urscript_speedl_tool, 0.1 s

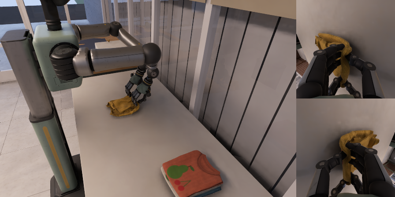R -69 699 1008, -44 88 -14, -80 -46 -37, 4, tips 0 -6 141, 23 9 144, 0 16 147, -23 9 144. L -119 700 1116, -41 88 -23, 81 46 35, 6, tips 0 7 142, 23 -11 145, 0 -16 147, -23 -11 145. Base. Camera 754, 0 55 83, 100 -1 0

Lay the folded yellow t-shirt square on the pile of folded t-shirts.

speedl(in_tool([-0.006, 0.071, -0.073, 0.00, 0.00, 0.00]), a=5) # right
rq_move(255) # right
set_thumb([0.000, 0.000, 0.000]) # right
set_index([0.000, 0.000, 0.000]) # right
set_middle([0.000, 0.000, 0.000]) # right
set_ring([0.000, 0.000, 0.000]) # right
speedl(in_tool([-0.005, -0.069, -0.075, -0.05, -0.03, 0.00]), a=5) # left
rq_move(255) # left
set_thumb([0.000, 0.000, 0.000]) # left
set_index([0.000, 0.011, -0.004]) # left
set_middle([0.000, 0.000, 0.000]) # left
set_ring([0.000, 0.009, 0.002]) # left
set_base([0.000, 0.000, 0.00])
